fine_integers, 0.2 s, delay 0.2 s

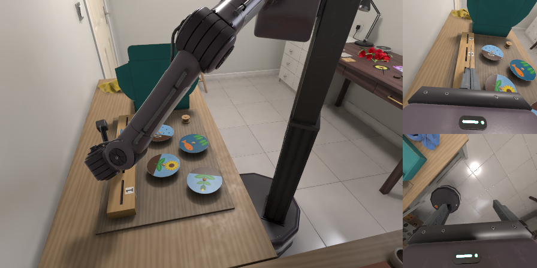R 389 -474 400, 0 0 -100, 0 -100 0, 110. L 431 499 146, 48 -72 -51, -83 -56 2, 0. Base. Camera -32 921 637, 31 -73 -60, -92 -39 0
38928,-47380,39967,-31409,1,28,11000,43100,49945,14569,21089,-10974,11855,6,0,0,0

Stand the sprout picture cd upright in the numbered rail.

38939,-47395,39951,-31406,1,14,11000,43249,51979,13349,21154,-10977,12191,20,7,1,1
